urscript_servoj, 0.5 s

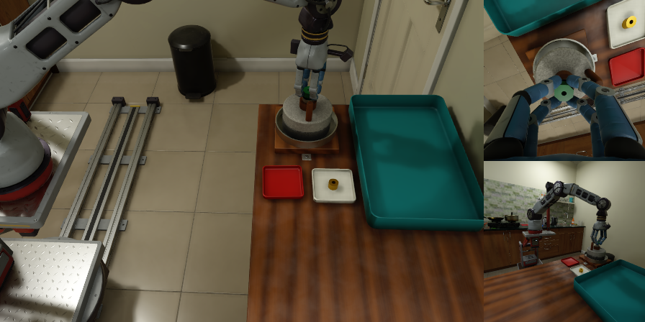R joints -21 55 61 0 65 129, 939 260 967, 0 0 -100, -31 -95 0, 6, tips 19 -11 146, 18 11 147, -18 10 146, -18 -12 146. Torso joints 450. Camera 855 -561 1624, -8 66 -75, 100 7 -5
servoj([-0.3669, 0.9517, 1.0603, -0.0005, 1.1349, 2.2491])
rq_move(242)
set_thumb([0.019, -0.011, 0.146])
set_index([0.018, 0.011, 0.147])
set_middle([-0.018, 0.010, 0.146])
set_ring([-0.018, -0.012, 0.146])
set_torso([0.450])

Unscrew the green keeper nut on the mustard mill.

servoj([-0.3667, 0.9474, 1.0675, 0.0018, 1.1259, 1.2570])
rq_move(255)
set_thumb([0.018, -0.003, 0.143])
set_index([0.018, -0.002, 0.142])
set_middle([-0.018, 0.000, 0.143])
set_ring([-0.018, -0.002, 0.142])
